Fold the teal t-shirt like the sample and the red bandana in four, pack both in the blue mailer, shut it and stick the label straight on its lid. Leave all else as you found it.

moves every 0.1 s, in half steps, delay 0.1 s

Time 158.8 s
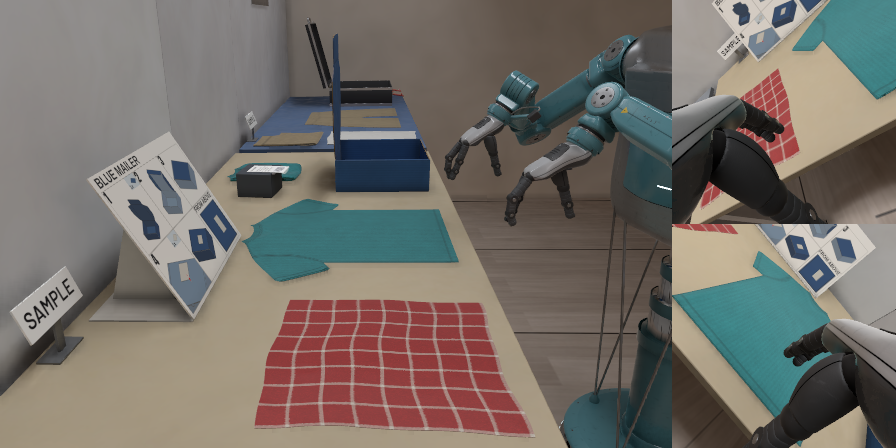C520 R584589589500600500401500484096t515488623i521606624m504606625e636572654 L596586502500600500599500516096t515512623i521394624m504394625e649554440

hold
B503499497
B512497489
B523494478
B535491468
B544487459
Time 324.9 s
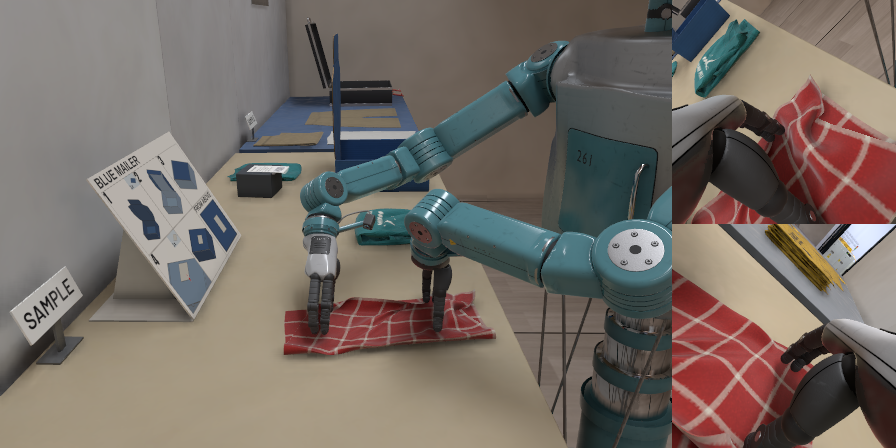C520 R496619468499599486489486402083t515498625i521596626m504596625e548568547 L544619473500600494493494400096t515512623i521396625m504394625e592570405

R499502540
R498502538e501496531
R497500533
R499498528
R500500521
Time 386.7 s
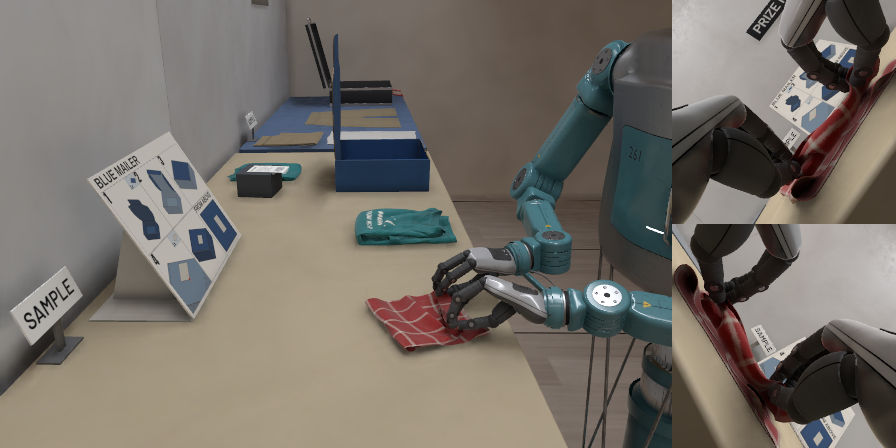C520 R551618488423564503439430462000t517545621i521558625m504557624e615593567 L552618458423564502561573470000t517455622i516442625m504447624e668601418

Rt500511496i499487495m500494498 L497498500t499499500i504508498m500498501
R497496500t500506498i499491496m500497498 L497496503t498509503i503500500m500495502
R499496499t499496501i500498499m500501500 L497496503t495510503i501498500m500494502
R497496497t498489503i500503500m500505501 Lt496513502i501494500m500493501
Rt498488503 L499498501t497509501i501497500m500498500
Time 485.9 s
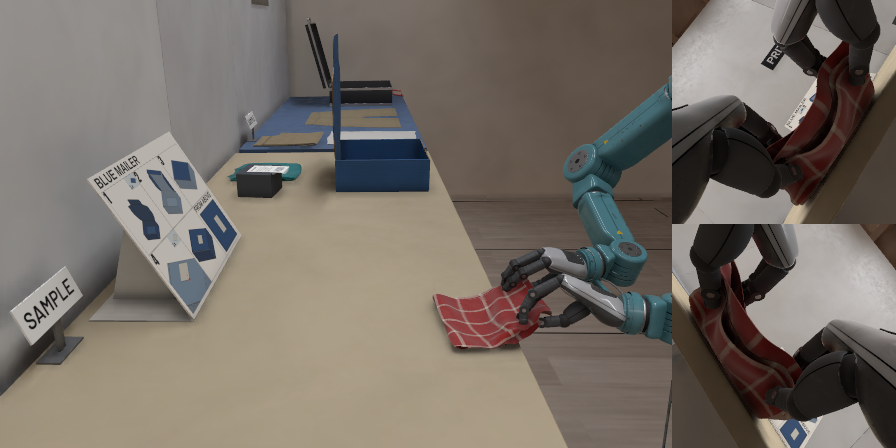C520 R580615485417555503447422467000t517542623i517557625m504553624e642580560 L579614456416555503550578464000t516459623i520445625m505449625e658595378

R472456501498500490500 L470454500500500492500
R469456501498500490500 L469456501500500492500e467488500
R469458501501500490500 L469458501501500490500t503473487i500521491e465486500
R469460501501500490500t502526487 L469460501500500492500e466486502
R466462502500500492500 L467462500500500492500e465488503
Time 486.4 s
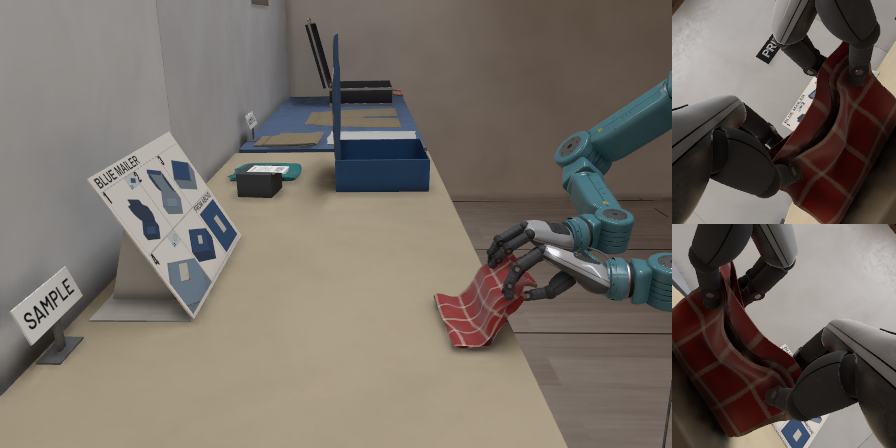C520 R573603485422562503440427468000t517542623i517557625m504553624e637574562 L572603456421562503557574464000t515459623i519445626m502450625e651592378

R463462502500500492500 L465464500500500492500e463486505
R462464503500500492500 L462464500500500492500
R463464502500500492500 L462464500500500492500
R463464502500500494500 L462464500500500492500
R463464502500500494500e476470500 L463464499
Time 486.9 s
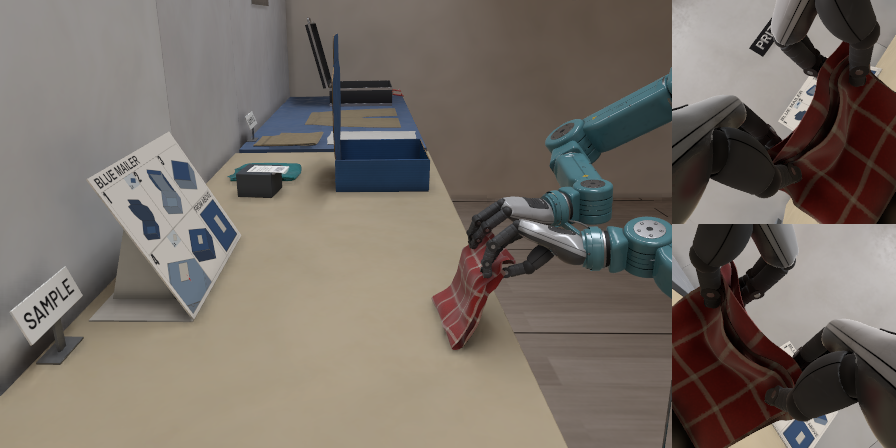C520 R564594485427569503434432468000t517542623i517557625m504553624e632567563 L563593457426568503562569463000t515459624i518445626m502450625e641588379

R463464502e477468498 L465464500500498497500
R463464502 L465464500500498497500
R465464503500500497500 L465464500500500497500
R466464502 L465464500
R466462502 L465462500500500497500
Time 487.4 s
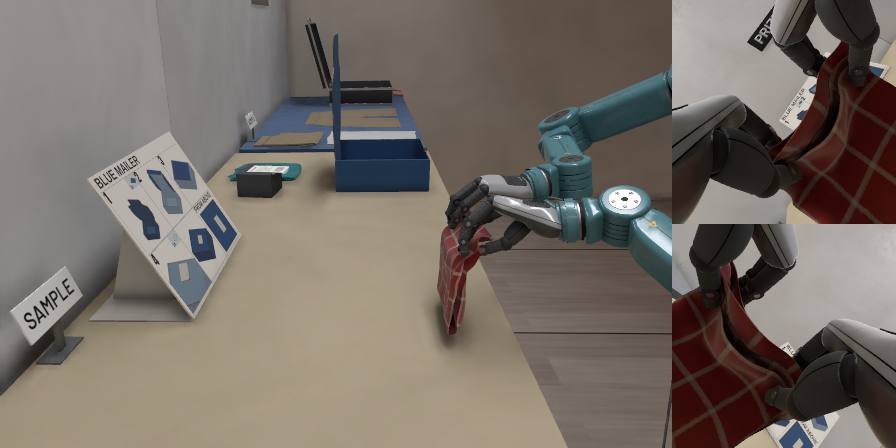C520 R554584486430571503432434468000t517541623i517557625m504553624e626560563 L553584457429570502565567463000t515459623i518445626m502450625e633583382

R466462502 L467462500
R468462503500500497500 L467462500e466472504
R469460501 L469462499
R472460501e483468495 L470460500
R472460501 L470458500
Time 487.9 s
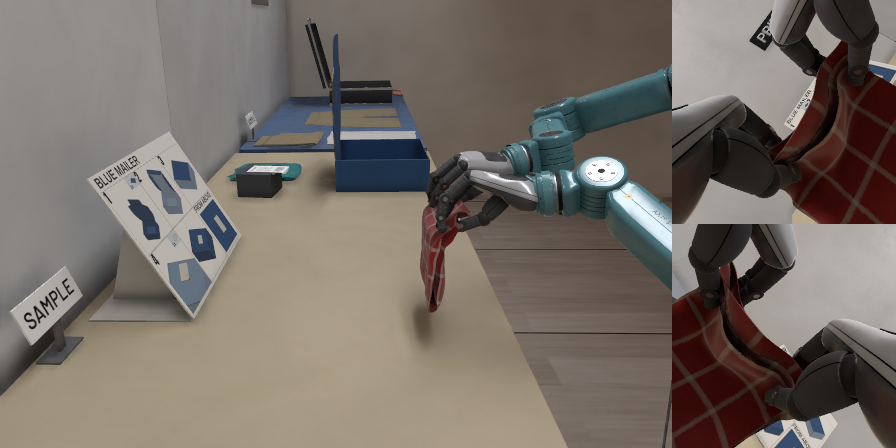C520 R545574486431572503431435468000t517541623i517557625m504553624e622554562 L544574457430571502566566463000t515459623i518445626m502450625e624576383

R473458503 L473458500
R473460503 L473460500
R476462503 L476462500501500499500
R480466501 L479466500
R486472501 L484474499
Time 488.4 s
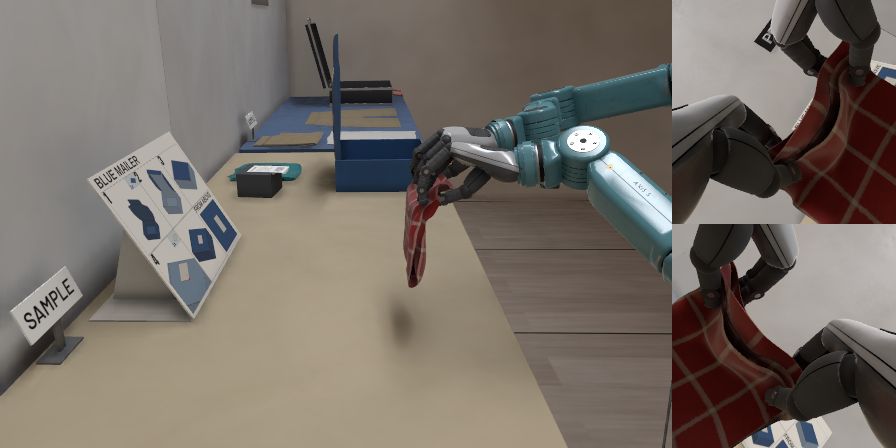C520 R538564486431572503431435468000t517541623i517557625m504553624e619547560 L537563458430572502566566464000t515459623i518445626m502450625e618570386

R490482502 L490482499
R494490500 L496490499
hold
Li501522490
hold
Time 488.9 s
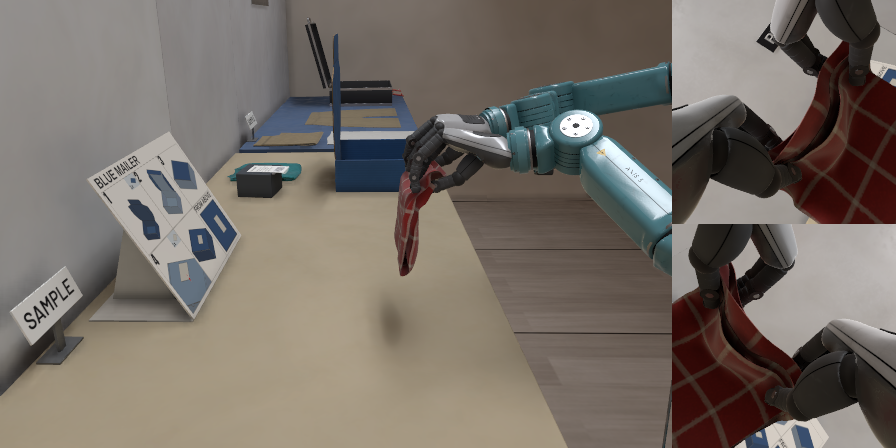C520 R536559486431572503431435468000t517541623i517557625m504553624e618545560 L535559458430572503566566464000t515459623i518445626m502450625e616568387

Lt504472487
hold
hold
Lm502509495
hold
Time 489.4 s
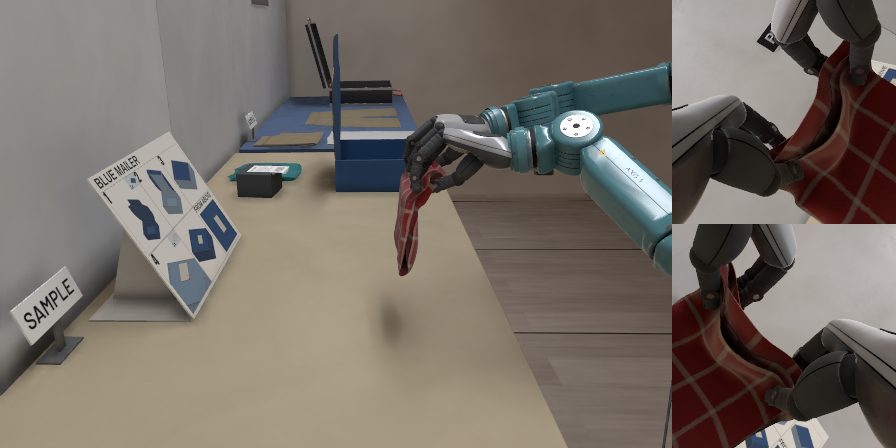C520 R536559486431572503431435468000t517541623i517557625m504553624e618545560 L535559457430572503566566464000t517459624i522445626m502451625e616568387

hold
hold
hold
hold
hold
B500496500
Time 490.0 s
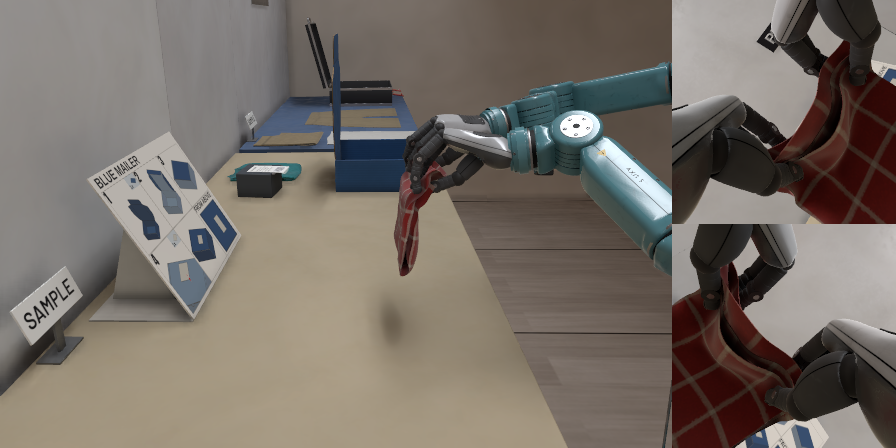C520 R536559486431572503431435468000t517541623i517557625m504553624e618545560 L535559457430572503566566464000t517459624i522445626m502452624e616568387

B501490500
B501485500
B501480500
B502476500
B503471501
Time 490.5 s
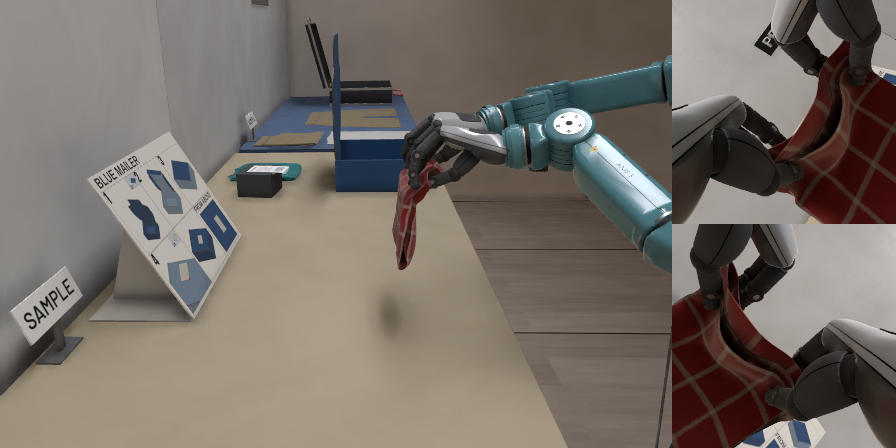C520 R536559494431572503431435468000t517541623i517557625m504553624e617545566 L535559465430572503566566464000t517459624i522445626m502452624e616568393

B503466501
B503462500
B503458500
B503454501
B503450501
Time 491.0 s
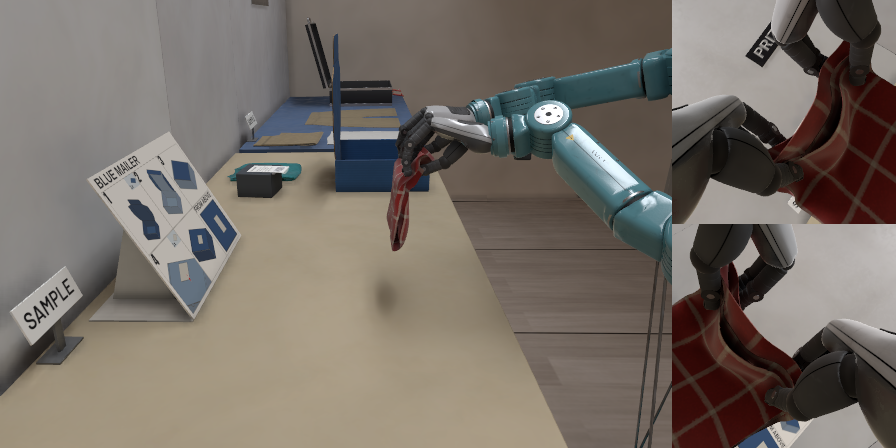C520 R535559514431572503431435468000t517541623i517557625m504553624e616545585 L534559485430572503566566464000t517459624i522445626m502452624e615568412

B504446500
R500500503 B504443500
B505440501
B505437501
B505435501
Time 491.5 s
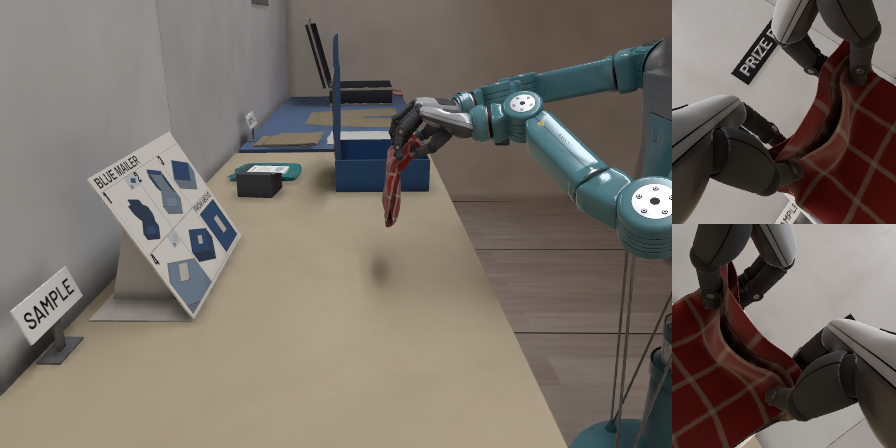C520 R534559544431572502431435468000t517541623i517557625m504553624e615545615 L533559515430572502566566464000t517459624i522445626m502452624e615568442

B505433501
B505430501
B505428500
B505428500
B506427501
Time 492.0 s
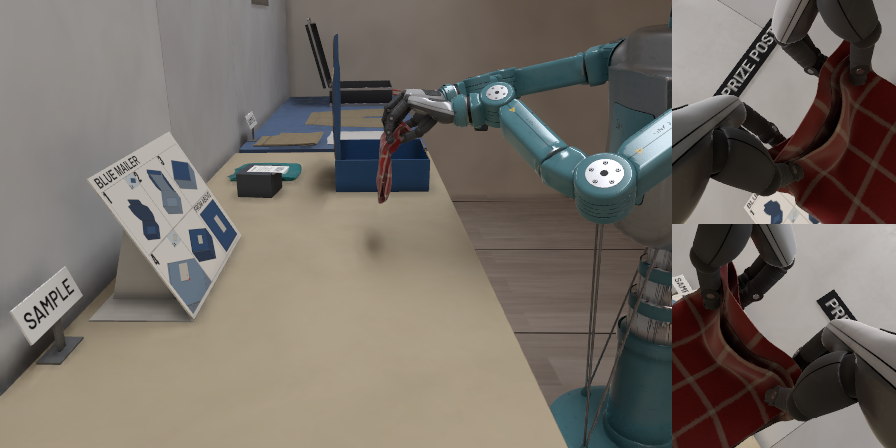C520 R532559582431572502431435468000t517541623i517557625m504553624e614545652 L532559553430572502566566464000t517459624i522445626m502452624e613568479

B506426501
B505426501
B505426501
B506426501
B506427501
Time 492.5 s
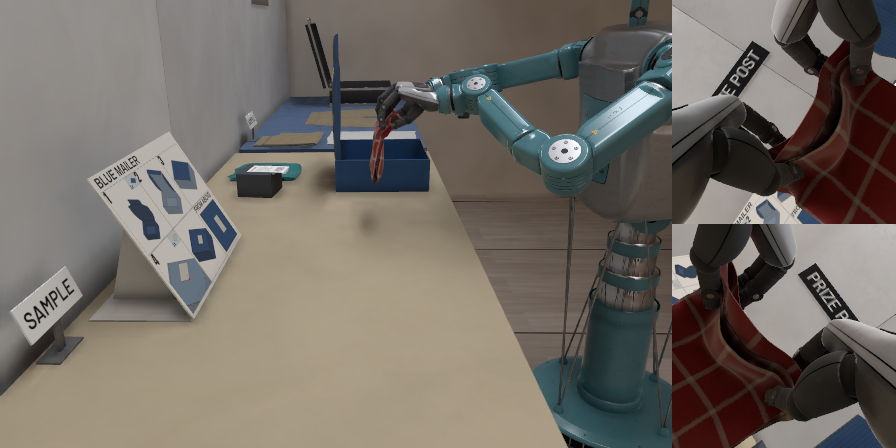C520 R531559622431572502431435467000t517541623i517557625m504553624e612545692 L530559593430572502567566464000t517459624i522445626m502452624e612568519

B505428501
B505430501
B505432500
B505434500
B505436501
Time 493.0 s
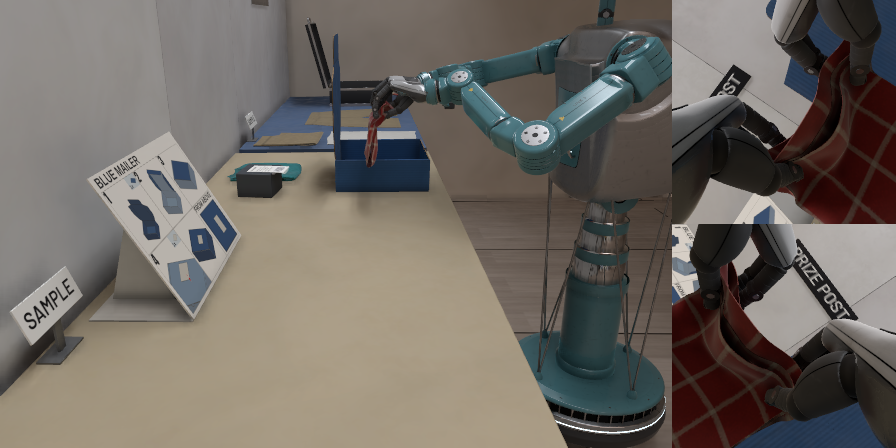C520 R529559661431572502431435467000t517541623i517557625m504553624e610545731 L528559632430572502567566465000t517459624i522445626m502452624e610568558

B505438501
B504441501
B504445501
B504448500
B504452500
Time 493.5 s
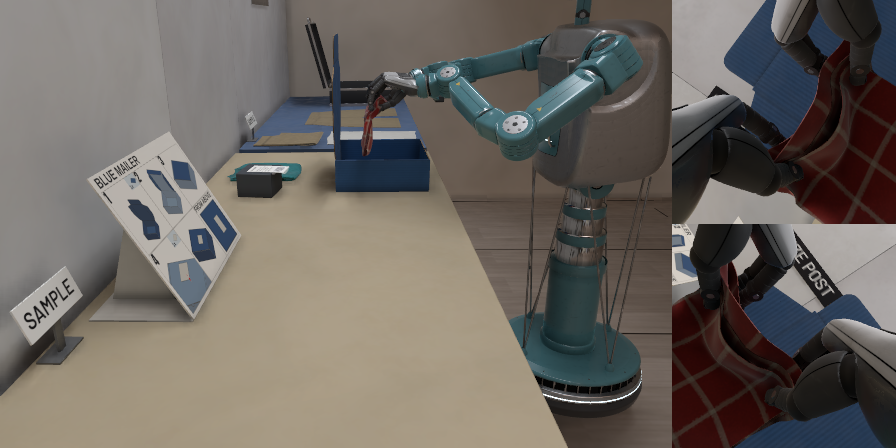C520 R527559693431572501431435467000t517541623i517557625m504553624e608545764 L527559664430572501567566465000t517459624i522445626m502452624e609568591

B503456500
B503460501
B503464501
B502469500
B502474500
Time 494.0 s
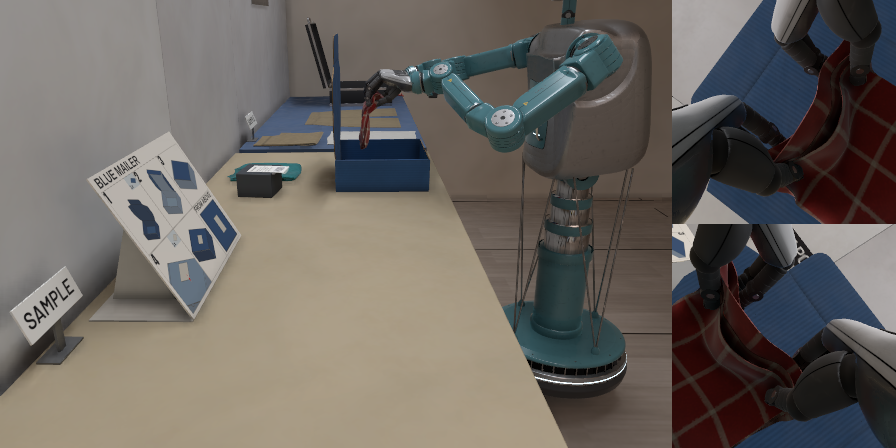C520 R526559715431572501432435467000t517541623i517557625m504553624e606545788 L525559686430572501567566465000t517459624i522445626m502452624e608568615

B502478500
B501483500
B500488500
B500493500
hold
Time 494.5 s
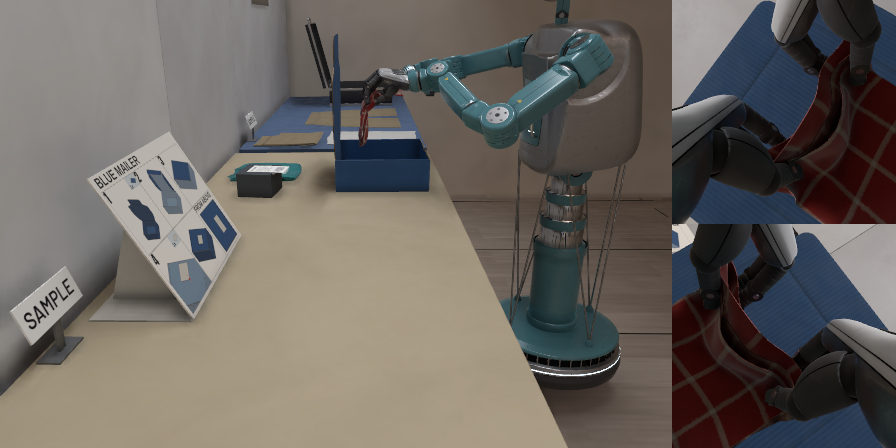C520 R526559725431572501432435467000t517541623i517557625m504553624e606545799 L525559696430572501567566465000t517459624i522445626m502452624e608568626

hold
hold
hold
hold
hold
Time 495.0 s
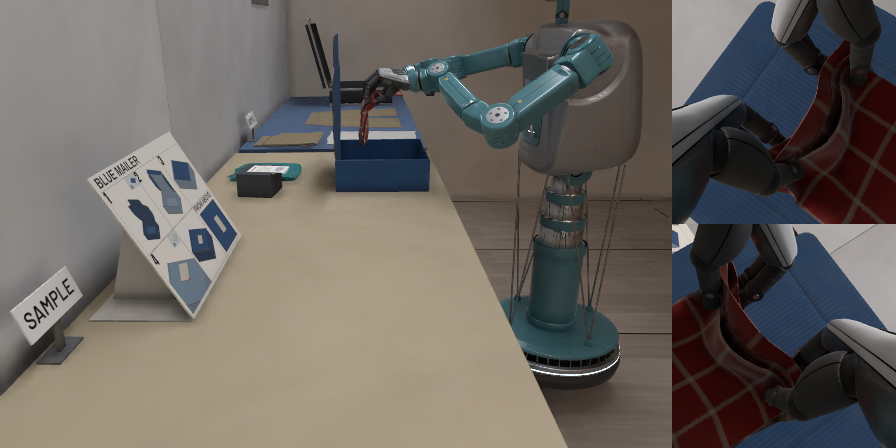C520 R526559725431572501432435467000t517541623i517557625m504553624e606545799 L525559696430572501567566465000t517459624i522445626m502452624e608568626

hold
hold
hold
R496504502 L496504502
R493508502 L492508503
R487516502 L485516505
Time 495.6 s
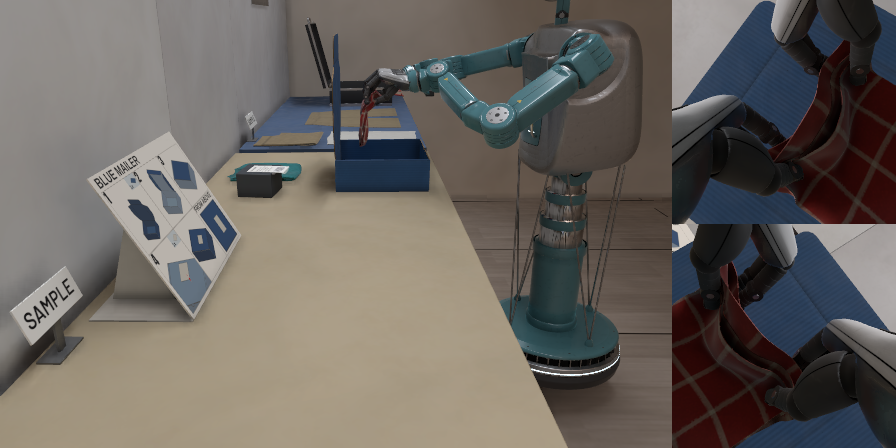C520 R525560725431572501432435467000t517541623i517557625m504553624e606545799 L525560696430572501567566465000t517459624i522445626m502452624e608568627

R483520504500502500500 L480520507500502500500
R482524505 L478526507
R483528504 L478530507500502500500
R485534502500502500500 L480534504
R487534502 L483536504500502500500
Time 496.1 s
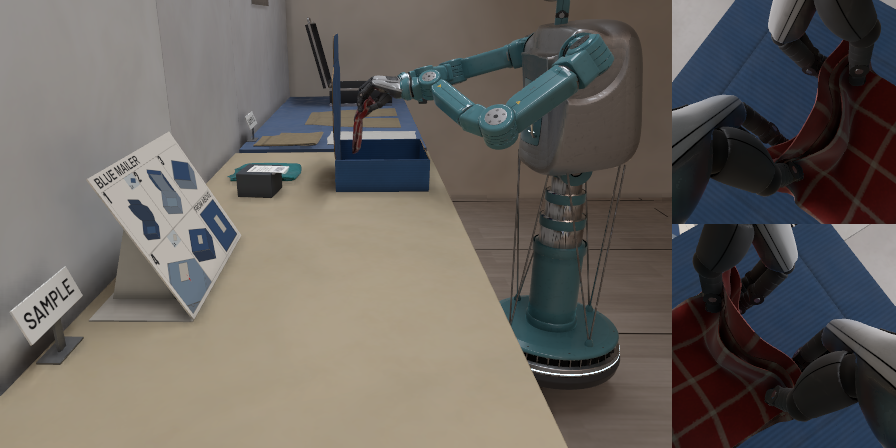C520 R521566726431572502431435468000t517541623i517557625m504553624e606548798 L519566697431572502567565464000t517459624i522445626m502452624e608569629

R489536501 L486538501
R492538500499500501500 L486538501
R494540500e504516493 L489540501
R494540500 L492540500
R499536499501500499500 L499536501
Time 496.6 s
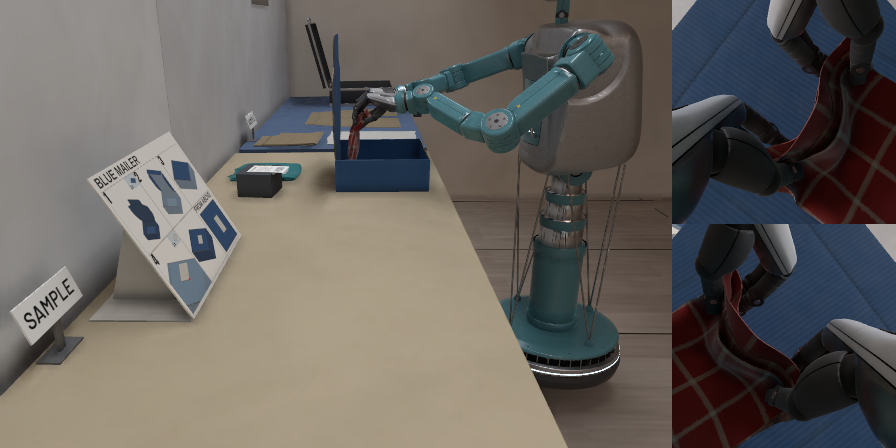C520 R519576726431572502431435468000t517541623i517557625m504553624e607553796 L516576698431572502566565463000t517459624i522445626m502452624e609572631

R506536500500500497500 L506534500500500497500
R517528499500500497500 L514528499500500494500
R527526500500500494500 L525526499500500494500
R534524498500500494500 L531526499500500494500e512512484
R535526500500500492500 L532526497498500493500
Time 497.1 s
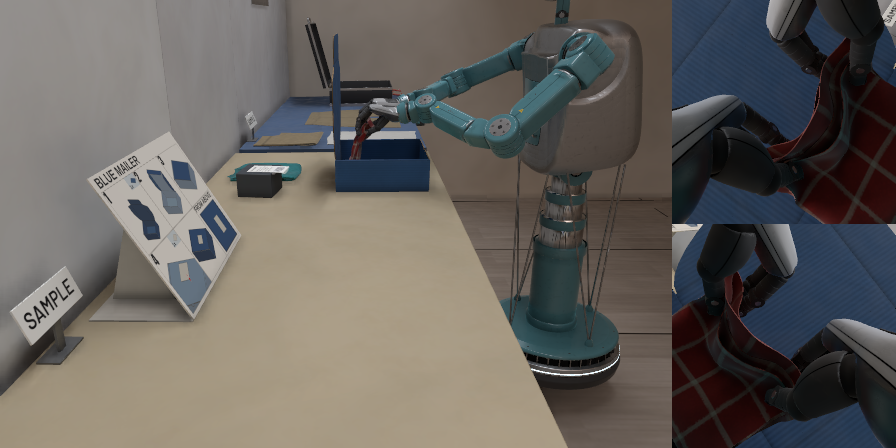C520 R522584726433574502429437468000t517541623i517557625m504553624e609557795 L519584698433574503568563463000t517459624i522445626m502452624e613575631

R531528499501500490500 L528526499498500490500
R527526500499500489500e505500507 L527526500499500489500
R527528500499500486500e503498506 L527528500501500487500
R525528499499500486500e503500506 L525530499499500486500
R525530499501500487500 L523530499499500486500
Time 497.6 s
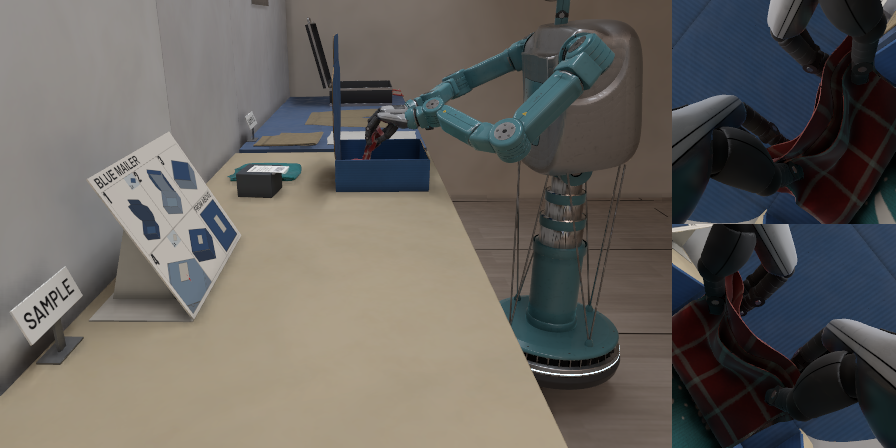C520 R531592726441580502423444469000t517541623i517557625m504553624e611559798 L527592697440580502574556463000t517459624i522445626m502452624e615578628

R524530500501500487500 L523528499499500486500
R521530500499500486500 L520530499499500486500
R520530499499500483500 L520532499501500484500
R517530499499500483500 L517530499501500484500
R514526499499500486500 L514526499499500486500
